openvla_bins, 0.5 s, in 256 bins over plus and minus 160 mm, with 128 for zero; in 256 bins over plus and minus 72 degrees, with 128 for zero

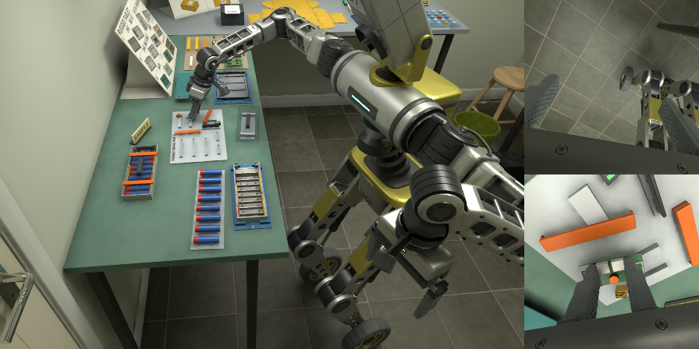R -238 -220 1360, -31 72 62, -16 60 -78, 28. L 224 178 644, -2 73 68, -46 -61 65, 110. Base. Camera 1623, 2 -73 -68

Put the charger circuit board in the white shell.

157 133 77 142 106 101 0 128 128 128 128 128 128 255 128 128 128
